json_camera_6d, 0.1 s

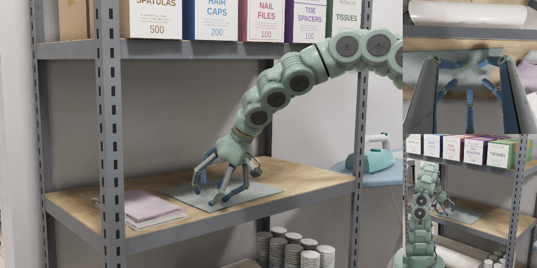R 28 154 1236, -35 75 56, -88 -47 8, 63, tips 0 -37 192, 36 -12 191, 22 31 192, -22 31 191, -36 -12 192. Camera 1329, 0 -99 -16
{"arm": {"position": [0.028, 0.154, 1.236], "rotation": [-0.324, 0.464, -0.824, -0.879, -0.471, 0.081], "gripper": 0.063, "thumb": [0.000, -0.037, 0.192], "index": [0.036, -0.012, 0.191], "middle": [0.022, 0.031, 0.192], "ring": [-0.022, 0.031, 0.191], "little": [-0.036, -0.012, 0.192]}}

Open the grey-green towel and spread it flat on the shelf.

{"arm": {"position": [0.027, 0.144, 1.234], "rotation": [-0.323, 0.469, -0.822, -0.880, -0.468, 0.079], "gripper": 0.064, "thumb": [0.000, -0.038, 0.191], "index": [0.037, -0.012, 0.191], "middle": [0.023, 0.031, 0.192], "ring": [-0.022, 0.031, 0.192], "little": [-0.036, -0.012, 0.191]}}
